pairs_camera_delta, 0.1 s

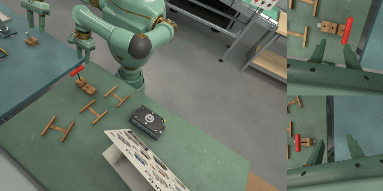R -527 -335 715, -31 82 48, -91 -40 10, 51. L -314 -192 758, -27 69 67, -82 -53 21, 42. Base. Camera 798, 14 -54 -83

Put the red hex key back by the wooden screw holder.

done
